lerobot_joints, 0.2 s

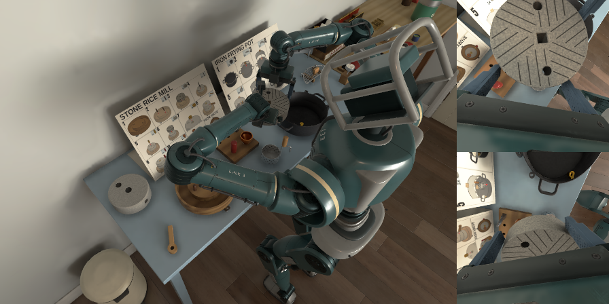R joints 107 34 -92 103 -72 93 -45, 424 -107 253, -3 4 -100, -91 -41 1, 110. L joints 111 40 -101 130 -92 50 29, 371 7 238, 24 -53 -81, -91 -42 0, 110. Torso joints 430. Base. Camera -80 625 1032, 43 -42 -80, -69 -72 1
{"right_j1.pos": 107.4, "right_j2.pos": 34.4, "right_j3.pos": -92.2, "right_j4.pos": 103.3, "right_j5.pos": -71.8, "right_j6.pos": 92.7, "right_j7.pos": -45.1, "right_grip.pos": 100, "left_j1.pos": 111.4, "left_j2.pos": 39.9, "left_j3.pos": -100.6, "left_j4.pos": 129.5, "left_j5.pos": -91.6, "left_j6.pos": 50.1, "left_j7.pos": 28.8, "left_grip.pos": 100, "t1.pos": 429.7, "forward.pos": 0.0, "left.pos": 0.0, "turn_left.pos": 0.0}

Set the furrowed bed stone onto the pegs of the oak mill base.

{"right_j1.pos": 107.2, "right_j2.pos": 34.2, "right_j3.pos": -91.1, "right_j4.pos": 103.8, "right_j5.pos": -70.1, "right_j6.pos": 91.2, "right_j7.pos": -44.6, "right_grip.pos": 100, "left_j1.pos": 111.3, "left_j2.pos": 39.7, "left_j3.pos": -100.0, "left_j4.pos": 129.5, "left_j5.pos": -94.0, "left_j6.pos": 48.0, "left_j7.pos": 30.5, "left_grip.pos": 100, "t1.pos": 430.4, "forward.pos": -0.1, "left.pos": 4.9, "turn_left.pos": 0.0}
